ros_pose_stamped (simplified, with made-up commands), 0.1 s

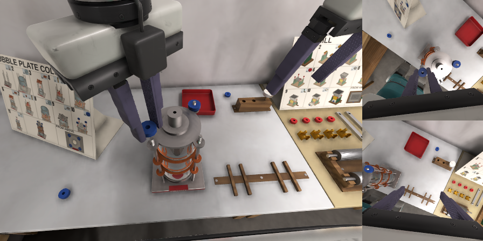R 403 -280 318, 13 4 -99, 26 -96 0, 120. L 305 41 313, -1 0 -100, 70 -71 -1, 28. Base. Head -4 51. Camera 146 -6 522, 63 -4 -78, -7 -100 0
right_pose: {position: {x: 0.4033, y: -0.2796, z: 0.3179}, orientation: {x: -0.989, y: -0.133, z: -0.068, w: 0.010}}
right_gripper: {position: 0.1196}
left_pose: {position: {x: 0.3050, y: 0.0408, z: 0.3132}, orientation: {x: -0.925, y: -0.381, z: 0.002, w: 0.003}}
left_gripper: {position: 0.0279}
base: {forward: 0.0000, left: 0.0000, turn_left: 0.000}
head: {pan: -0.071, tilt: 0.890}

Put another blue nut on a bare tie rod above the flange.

right_pose: {position: {x: 0.4035, y: -0.2798, z: 0.3179}, orientation: {x: -0.989, y: -0.133, z: -0.068, w: 0.010}}
left_pose: {position: {x: 0.3051, y: 0.0404, z: 0.2972}, orientation: {x: -0.925, y: -0.381, z: 0.002, w: 0.001}}
left_gripper: {position: 0.0150}
